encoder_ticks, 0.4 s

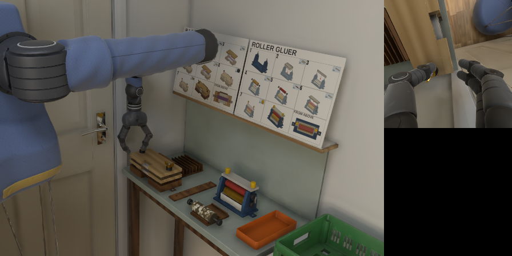R joints 93 8 -111 95 -70 1 25, 709 106 124, 1 -1 -100, -87 49 -1, 50, tips 0 -40 177, 15 33 179, -15 33 178. Torso joints 814. Base. Camera -421 -1088 837, 74 57 -35, 63 -78 5
3109,2140,782,3125,1253,2057,2337,50,0,-40,177,15,33,179,-15,33,178,814,0,0,2048

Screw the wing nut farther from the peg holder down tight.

3112,2151,783,3125,1258,2066,2312,23,0,-13,170,15,32,178,-15,33,178,814,0,0,2048
